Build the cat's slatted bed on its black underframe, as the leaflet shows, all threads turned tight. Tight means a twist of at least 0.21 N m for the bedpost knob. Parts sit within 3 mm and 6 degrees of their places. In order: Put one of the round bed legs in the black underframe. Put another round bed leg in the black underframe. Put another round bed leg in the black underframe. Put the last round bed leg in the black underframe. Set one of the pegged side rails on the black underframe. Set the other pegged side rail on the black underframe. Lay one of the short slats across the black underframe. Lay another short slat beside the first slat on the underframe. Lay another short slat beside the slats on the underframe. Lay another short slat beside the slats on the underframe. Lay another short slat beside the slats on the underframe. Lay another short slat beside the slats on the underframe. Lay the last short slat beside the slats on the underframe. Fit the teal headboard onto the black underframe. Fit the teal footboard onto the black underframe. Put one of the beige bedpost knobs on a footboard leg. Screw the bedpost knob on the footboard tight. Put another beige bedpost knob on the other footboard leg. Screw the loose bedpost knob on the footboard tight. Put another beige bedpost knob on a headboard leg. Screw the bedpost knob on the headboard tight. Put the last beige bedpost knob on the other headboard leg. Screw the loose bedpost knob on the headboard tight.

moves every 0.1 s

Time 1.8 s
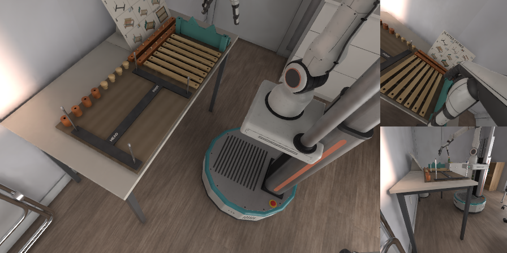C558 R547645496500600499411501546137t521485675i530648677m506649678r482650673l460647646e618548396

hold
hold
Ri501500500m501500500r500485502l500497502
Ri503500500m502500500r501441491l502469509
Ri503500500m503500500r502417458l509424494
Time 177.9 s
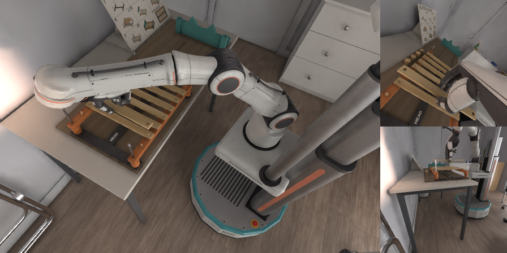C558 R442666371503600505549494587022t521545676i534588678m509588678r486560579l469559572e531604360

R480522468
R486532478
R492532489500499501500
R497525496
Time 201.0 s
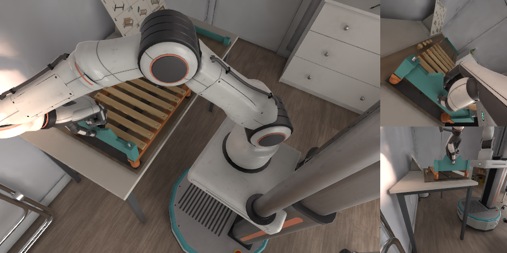C558 R430671351524597498544491589014t521550676i533586677m508585678r486561580l469559573e496563328

Ri500505501m501505500r500498505l500498504
Rt501495500i500502500r500497510l501497508
R501497500l500499505
R499488501r500500505
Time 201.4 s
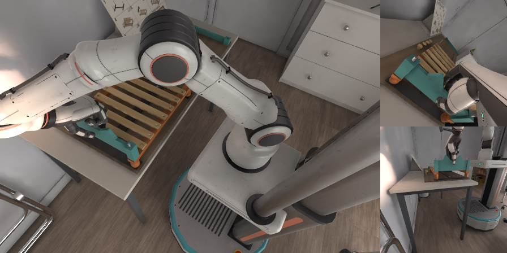C558 R430671351524597498544491589024t521544676i533589677m509589678r486558590l469556580e496563328

R498478504t500501500i500499500m500498500r500499505l501499505
R501473512t500504499i500500501r500499503l501499504
R506474520t500501500m500499500r500499503
R515483530501500501500t500503499i500499499m500499499r500501500
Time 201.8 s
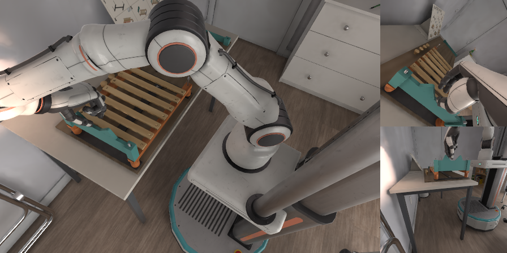C558 R430660357523597498544491589021t521546676i533589678m509588678r486557594l470555584e500559330

R523495538t500499501i500499500m501500500r500500501
R528502543501500501500m500500501
R529505545501500502500m500501501
R530506545
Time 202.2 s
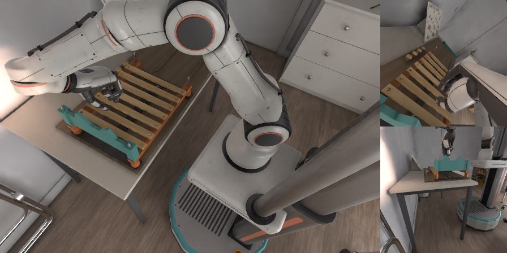C558 R441662376521598498544492589021t521545677i533588678m509588678r486557594l470555584e507553337

R530506545502501501500
R530506545502501501500
R530506545502500502500
R531506546
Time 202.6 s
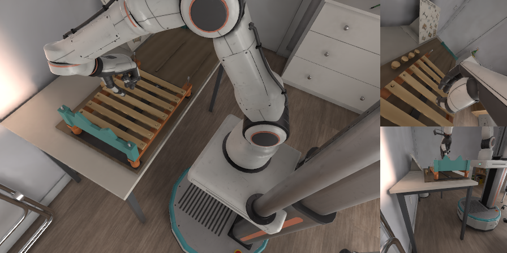C558 R452665396519598499545492589022t521545677i533588678m509588678r486557594l470555584e514548344

R531506546502500501500
R530506546502500501500
R530506545502500501500
R530506545502500502500
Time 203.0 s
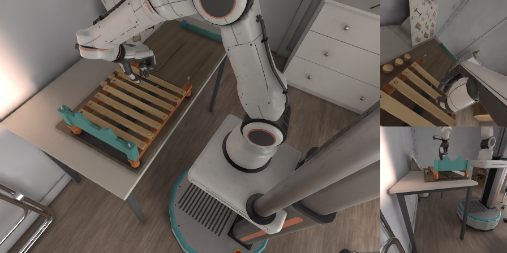C558 R464668416517598499545493589022t521545677i533588678m509588678r486557594l470555584e520546351

R530506545
R530506546502500501500
R530506546502500501500
R529506545502501502500
